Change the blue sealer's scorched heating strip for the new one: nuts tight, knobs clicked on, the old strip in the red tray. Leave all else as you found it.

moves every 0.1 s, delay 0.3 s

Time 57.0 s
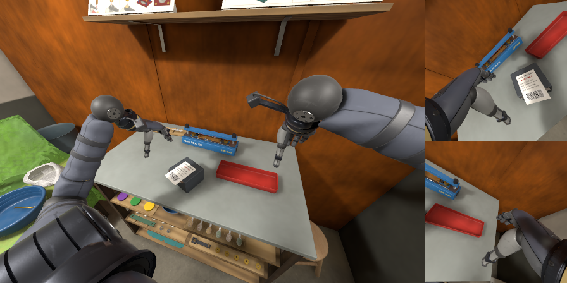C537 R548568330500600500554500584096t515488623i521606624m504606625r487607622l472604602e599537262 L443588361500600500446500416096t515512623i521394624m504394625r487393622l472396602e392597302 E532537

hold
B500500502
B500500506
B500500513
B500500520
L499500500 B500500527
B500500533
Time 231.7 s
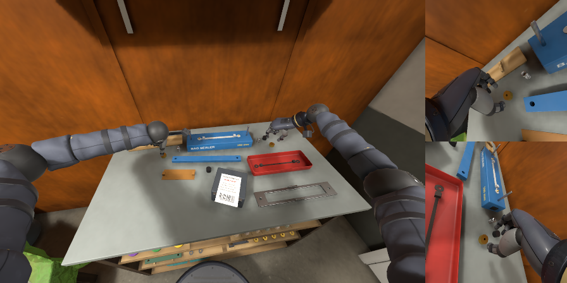C543 R576622386503598519409495541024t515520624i515574626m507543574r490540566l478539559e604579292 L435622368480598498534505406024t515480624i515426626m506456574r490460566l479461560e388562299 E500543

R500500500500500500500
hold
hold
R502510498 L502509500e503501502
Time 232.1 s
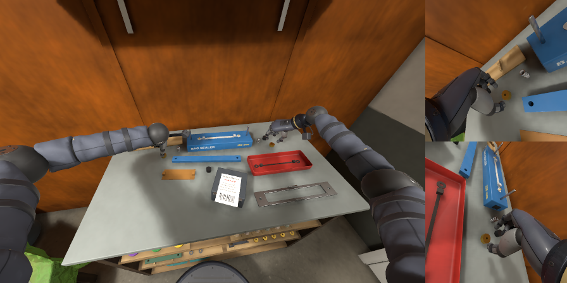C543 R576623387503598520409495540024t515520624i515574626m507543574r490540566l478539559e604579292 L435623368480598498534505406024t515480624i515426626m506456574r490460566l479461560e388562299 E500543

R504519497 L503518500e505505503
R503520498 L502519500
R501514500 L501514500
R499507500 L500507500
hold
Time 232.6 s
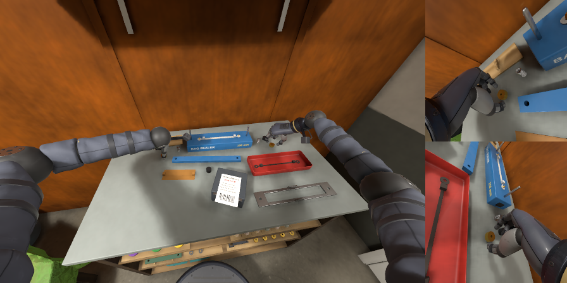C543 R577629386503598519409495541024t515520624i515574626m507543574r490540566l478539559e603581291 L436629368480598498534505406024t515480624i515426626m506456574r490460566l479461560e389564300 E500543

hold
Rt500505500i500494500 Lt500496500i500505500
Ri500493500 Lt500495500i500506500
Rt500505500i500493500 Lt500495500i500506500
Rt500504500i500493500 Lt500496500i500506500
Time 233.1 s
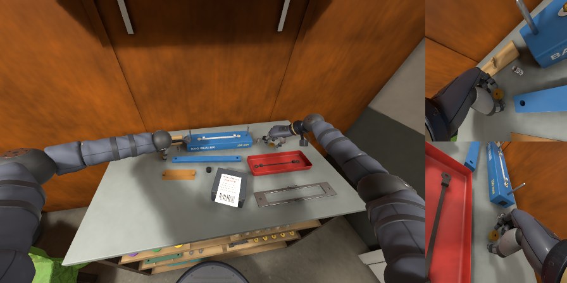C543 R577631386503598519409495540023t515520624i515574626m507543574r490540566l478539559e603582292 L436631368480598498534505406023t515480624i515427626m506456574r490460566l479461560e390565300 E500543

Rt500504500i501493500 Lt500496500i500506500
Rt500504500i501492499 Lt499496500i500507500
Rt500503499i501494498 Lt500499500i500504499
Rt501509498i501491497m500500498r500500498l501500499 Lt500493498i501508497m500500499r500500499l500500499
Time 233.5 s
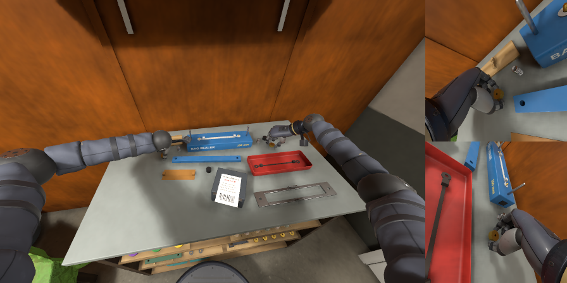C543 R577631386503598519409495540013t515526625i515565626m507543574r490540566l478539559e603582291 L436631368480598498534505406014t515474624i515434626m506456574r490460566l479461560e390565300 E500543

Rt502514496i502487496m500500497r500500497l501500497 Lt501488497i502512496m500500497r500500497l501500497
Rt502515496m500500497r500500497 Lt501486496i502512496
R500499500t501515496i502487496m500500497r500500497l501500497 Lt501486496i502513496m500500497r500500497l501500497
R500495500i502486496m500500497r500500497 L500495500m500500497r500500497l501500497
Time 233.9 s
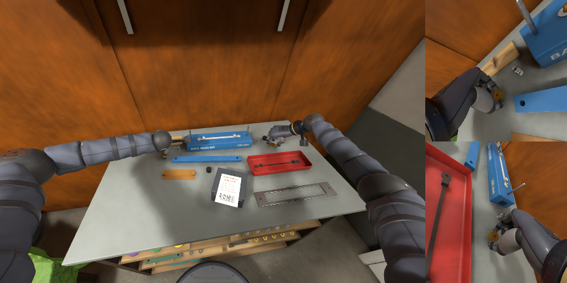C543 R577631386503598519409495540012t515526625i515562626m507543573r490540565l479539559e603582291 L436631368480598498534505406012t515474624i515437625m506456574r490460565l479461559e390565300 E500543

R500490500m500500497r500500497l501501498 L500490500m500500497r500500497
R500488500m500500497r500500497l500500498 L500488500t501487497m500500497r500500497l500500498
R500488499 L500488499
Rt502513497m500500497r500501497l500500498 L500492500m500500497r500499497l500499498
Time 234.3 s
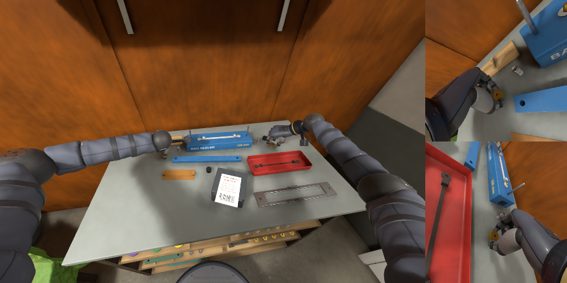C543 R577630386503598519409495540011t515527624i516563626m507543569r490540561l479539555e603581291 L436630368480598498534505406011t515473624i515437625m507456570r490460561l480461555e389565299 E500543

R500497500
Rt502514497m500500497l500501499 Lm500500497
Lm500500497r499499499l500499499
R499498500t501514496m500501498r499501499l500501499 L501498500
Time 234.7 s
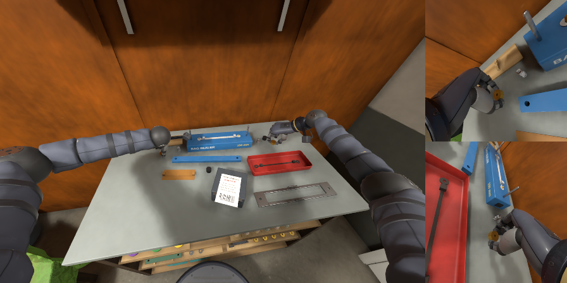C543 R577626386503598519409495540011t515527624i516562626m507544566r490540558l479539553e604580291 L436626368480598498534505406011t515473624i515437625m507456566r491459558l479460553e389563299 E500543

R494490500 L505489502
R488480501e502490503 L511479505m500499499r500499499l500499499
R479470503500499500500m500501500r500502499l500501499 L521471510500499500500
R469465504500498500500 L530465514e525483519
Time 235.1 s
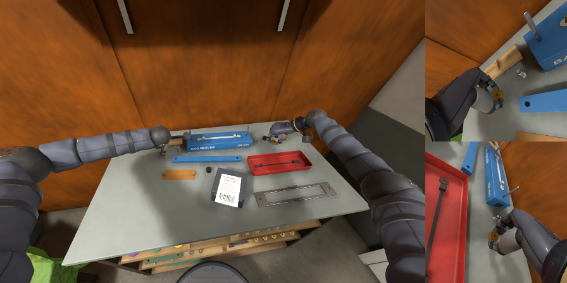C543 R577626386503598519409495541012t515527624i516562626m507544563r490541557l478541552e604580292 L437625368480598498534505406011t515473624i515437625m507456563r490459557l479459552e389563300 E500543

R462465505500497500500 L536464516500499500500
R460466506500497500500 L538466518
R457469507500497500500 L540470519500499500500
R455473506500497500500 L542473520
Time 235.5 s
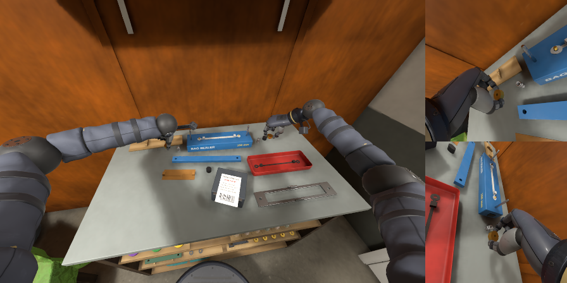C543 R566612388503598520408495539012t515527624i516562626m507545563r490543556l478542551e602574296 L447612373480598498535505406012t515473624i515437625m507455562r490458556l478458551e399556307 E500543

R455480506500497500500 L542480520e547488516
R457488506 L541487519501499500500
R464502505500498500500e480496511 L535501516
R472515504 L527515512
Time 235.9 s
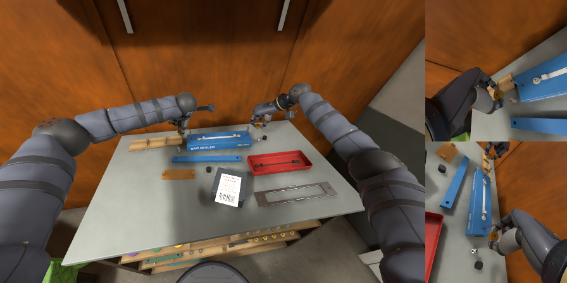C543 R545599391502598520406495534012t515527624i516562626m507545563r490543556l478542550e593569304 L467599382480598497536504407012t515473624i515437625m507455562r490458556l478458551e418551315 E500543

R482527502500499501500 L516527508500500500500
R490532501 L509533504
R497526501 L504527502
R500517500 L500517500
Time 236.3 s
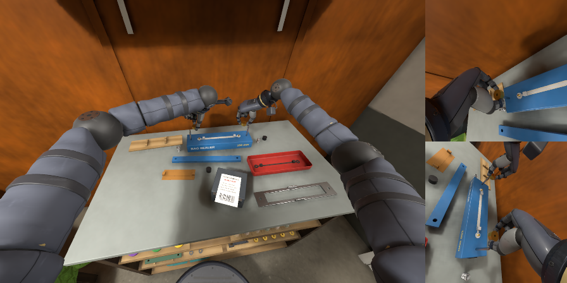C543 R533603393502598519405495532012t515527624i516562626m507545563r490543556l478542550e585571307 L479602388480598497537505407012t515473624i515437625m507455562r490458556l478458551e433554317 E500543

R500508499 L500508499
R499503499 L500504499
hold
hold
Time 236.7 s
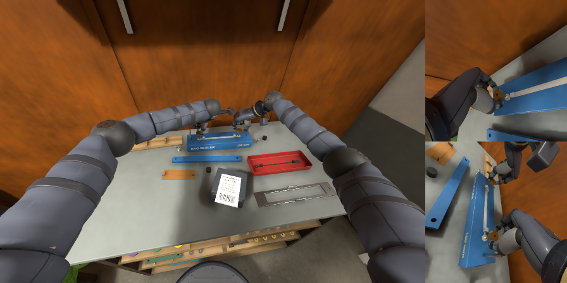C543 R532613393501598519405495532012t515527624i516562626m507545563r490543556l478542550e584575306 L480613388480598497537505407012t515473624i515437625m507455562r490458556l478458551e434559317 E500543

R500500500
hold
hold
R500499499
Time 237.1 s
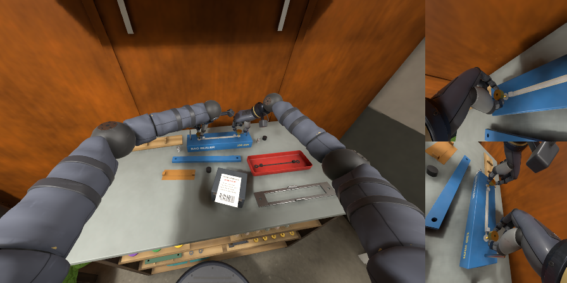C543 R531614393501598519405494532012t515527624i516562626m507545563r490543556l478542550e584575306 L480614388480598497537505407012t515473624i515437625m507455562r490458556l478458551e434560317 E500543

hold
R500500499 L500500500
R501503500 L500503500
R501507500 L500507500
R500508500 L500508500
R500507499 L500507499
R500504499 L500504499
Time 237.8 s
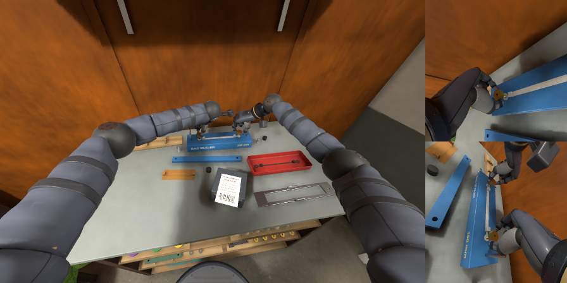C543 R532615393501598519405494532012t515527624i516562626m507545563r490543556l478542550e584576306 L480615389480598497537505407012t515473624i515437625m507455562r490458556l478458551e434560317 E500543

L500502500
R500501500
R500501500
R500501500500500499500
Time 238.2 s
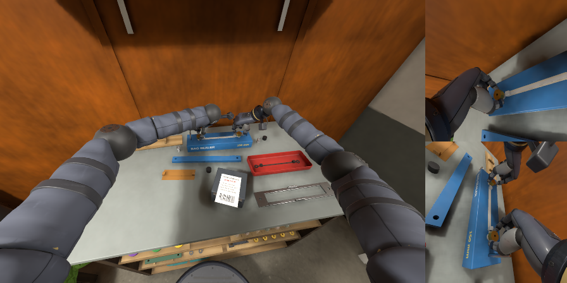C543 R532617393501598520405494532012t515527624i515563626m507545563r490543556l478542550e584577306 L480617388480598497537505407012t515473624i515437625m507455562r490458556l478458551e435562317 E500543

hold
hold
R501501500500516500500t503517495i503483494 L500500498500517500500t501483495i503516495r500499500e480496499
R500501499500533500500t503518495i503482494e517507490 L500500497500535500500t501482495i503517495
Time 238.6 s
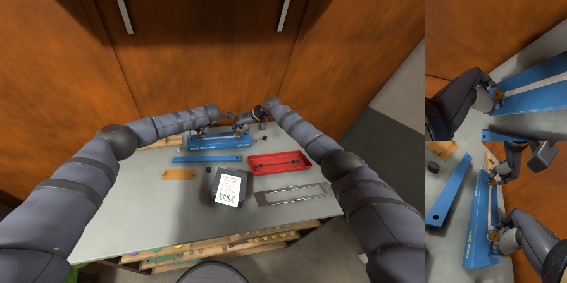C543 R532617393501598520405495532012t515527624i515562626m507545563r490543556l478542550e584577306 L480617389480598497537505407012t515473624i515437625m507455562r490458556l478458551e435562317 E500543

R499501498500541500500e507518490 L500500496500543500500
R499501499500544500500i502481493e492526493 L500500497500545500500
R500500500500546500500 L499501497500546499500
R500500500500547500500 L499501498500546499500
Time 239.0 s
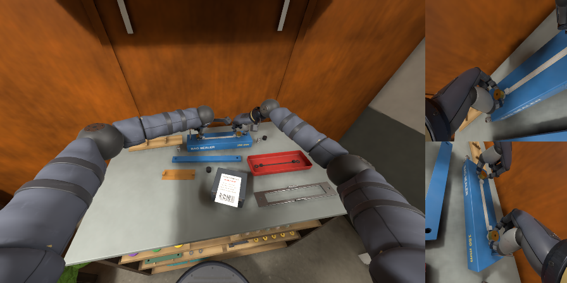C543 R532617393509598518424495565011t514528624i516563626m507545563r490543556l478542550e587581303 L480617388481598505496505400011t516472624i516436626m507455562r490457556l478458551e422560315 E500543

R499500500500544499500 L499500498500543499500e478496492
R499500500500539499500 L499500499500538499500
R500500500500535500500 L499500499500534500500
R500500500500525500500 L499500499501524500500
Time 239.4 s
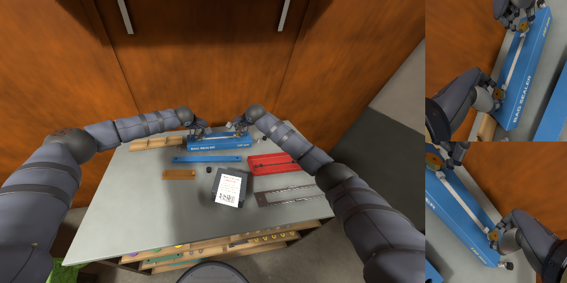C543 R532617393517598509481495598011t515529624i515564626m507545563r490543556l478542550e580586304 L480617387488598516435505424011t516471624i515436626m507455562r490457556l478458551e409559311 E500543

Rt503515496i503481494 L500500500500511499500t500485495
Rt501507499i501491498 Lt500493498i501509498
Rt499500500i500501500 L501500500500500500500t499500500i500499500
R500500498499492499500t500499500i500502500 L501501500500491501500t500501500i500498500
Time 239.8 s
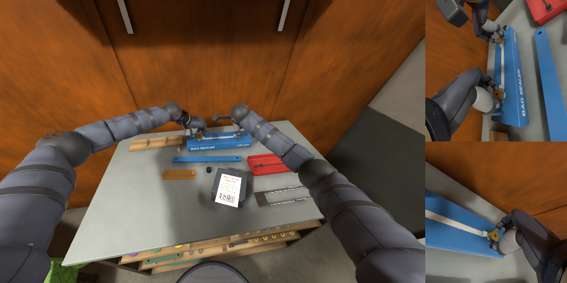C543 R532617393519598502516494599011t516528624i515564626m507545563r490543556l478542550e571586307 L480617387495598519413505451011t516472624i516436626m507455562r490457556l478458551e407562310 E500543

R500500498499478499500t500497500i500502500 L501501500500478501500t500502500i500497500e501501500
R501500498500469500500t500496500i500502500 L502500500500470500500t500503500i500496500e503511500
R502500498500463501500i500504499m500499503r500498502l500499502 L502500500500463500500t500504500i500495499m500501503r500501502l500501502e509518501
R501501498500457501500m500499506r500499504l500499503 L501499501500457500500t500502500i500497499m500502507r500503504l500501503
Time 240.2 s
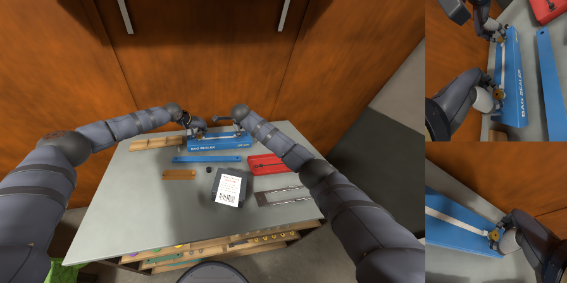C543 R532618393520598504501495600015t515527624i515567626m507545563r490543556l478542550e575586306 L480618388492598518421504438015t516474624i515434626m507455562r490457556l478458551e408562310 E500543

R501499499500455501500r500497505l501498506 L500499502501454500500t499500500m500502508r500502506l501503504
R502499500500456501500i501500500m499500506r500499506l500500504 L501499502501455501500t500499500m500500506r500500504l501501505
R502499500500457501500i500499500m499500505r500500504l500500502 L501500502500456501500m499499505r500500503
R502500500500457500500m500499504r500501503l500500502e494487508 L500500502500456500500r500500502l500500503
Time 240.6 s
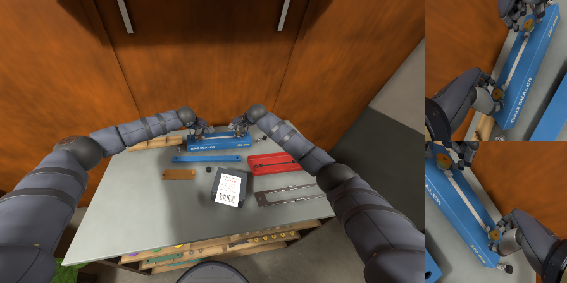C543 R532617392513598514444496583019t515524624i515571625m507544568r490541560l478540554e585585302 L480617388484598510470505405019t515477624i515430625m507457569r490460560l478460554e415567313 E500543

R501499500500463501500t500505500i500495500m500500503r500500503l501499503 L500500501500463500500t500496500i500504500m500500503r500501504l500501503
R500498500500480501500i500494500m500500502l501499503 L500500500499480501500
Ri500494500 Lt500496500l500500501
Rt500504500i500494500 Lt500496500i500504500
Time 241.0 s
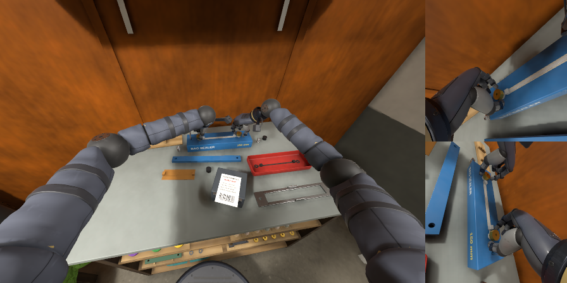C543 R532617393502598519407495536017t515525624i515570626m506543573r490541565l478540558e583581305 L480617388481598499531505405017t515475624i515430625m506457574r490460564l479461559e432568316 E500543

R500500500500507499500t500502500i500496499 L500500499500508500500i500504500
R499501500500524499500t501509498i502491497m500500498r500500498l500500499e511510491 L500500499500525500500t500499500i500501500e471497497
R498501499500539500500t502515495i503485495m500500497r500500497l501500497e507521488 L499500498500538500500t500493498i501508498m500500498r500499498l500500499
R499500500500544500500m500500497r500500497e499522490 L499500498500544500500t500487496i502514496m500500497r500500497l501500497
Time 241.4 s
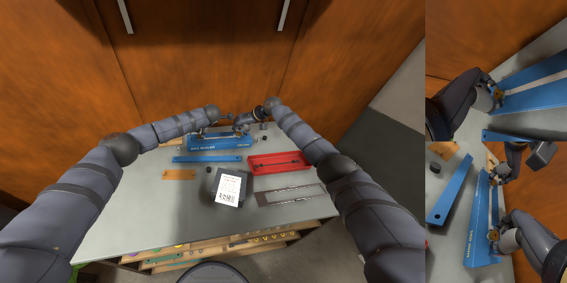C543 R532617393502598519406495535012t515527625i515565626m506543574r490540566l479539559e583580305 L480617388480598498532505405012t515472624i515433626m507457574r490460566l479461560e433568316 E500543

R499500501500545500500t503515495i502483494m500500497r500500497l501501497 L499500498500546500500t500484495i502517495m500500497r500500497
R498500501501546500500m500500497r500500497 L499500498500546499500t500483495i502517495m500500497r500500497l501499497
R499499501501546500500i502483495m500500497r500500497l500500498 L498499498500545499500m500500497r500500497e472498490
R499499501500542499500m500500497r500500497l500500498 L498499499500542499500m500500497r500500497l500500498e480492493
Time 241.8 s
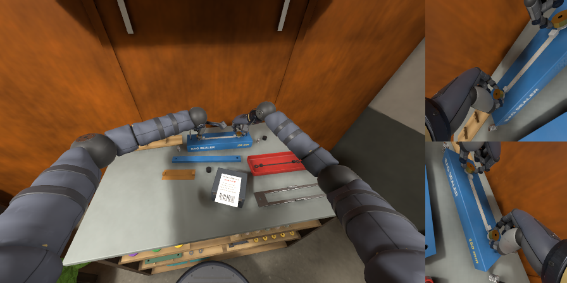C543 R532617393513598514443496582010t515529624i516565625m506544571r490540562l479539556e583588302 L480617388482598510471504404010t516471624i515434625m507457572r490460564l479461557e416567313 E500543

R499499501500538499500 L498499500501538499500m500500497r500500497l500500498
R500499500500531499500m500500497r500501497l500501498 L499499500501531499500
R500499500500517500500 L500499501500517499500m500500497r500499497l500499498
Rt501509498i501490497m500500499r500500499 Lt500490497i502510497m500500499r500500499l500500499
